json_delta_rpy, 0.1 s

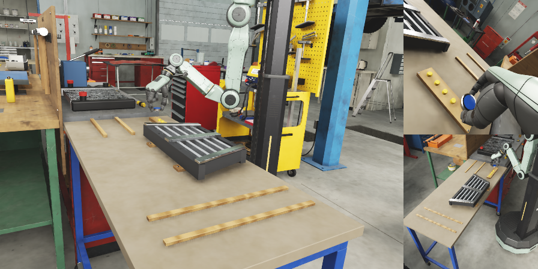R 458 89 76, 1 0 -100, 71 70 0, 24, tips 20 26 148, 20 86 149, 8 52 79, -13 49 71. Base. Camera 206 1646 398, 1 -96 -28, -100 -3 5

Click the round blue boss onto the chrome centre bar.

{"arm": {"position": {"x": -10.1, "y": 20.8, "z": 4.7}, "rotation": {"roll": 0.3, "pitch": -0.2, "yaw": 3.1}, "grip": 0.08}}
